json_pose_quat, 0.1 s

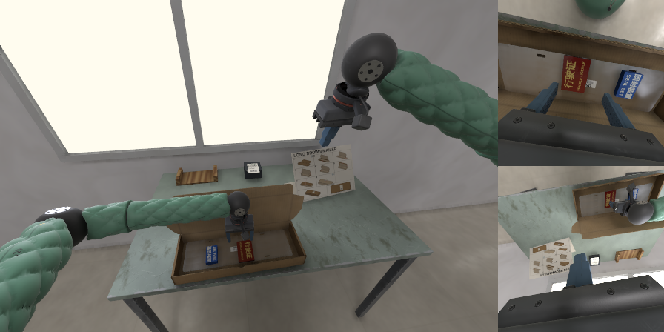R 577 -293 1428, 33 1 -94, -8 100 -2, 0. L 623 -47 973, 3 -2 -100, 5 100 -2, 83. Base. Camera 152 -21 1649, 83 -11 -55, -14 -99 0
{"right": {"position": [0.577, -0.293, 1.428], "rotation": [0.167, -0.044, 0.985, -0.003], "gripper": 0.000}, "left": {"position": [0.623, -0.047, 0.973], "rotation": [0.013, 0.024, 1.000, -0.008], "gripper": 0.083}, "base": [0.000, 0.000, 0.000]}

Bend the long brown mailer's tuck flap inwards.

{"right": {"position": [0.592, -0.257, 1.401], "rotation": [0.155, -0.123, 0.980, -0.005]}, "left": {"position": [0.619, 0.004, 0.984], "rotation": [0.041, 0.102, 0.994, -0.026]}, "base": [0.000, 0.000, -0.002]}
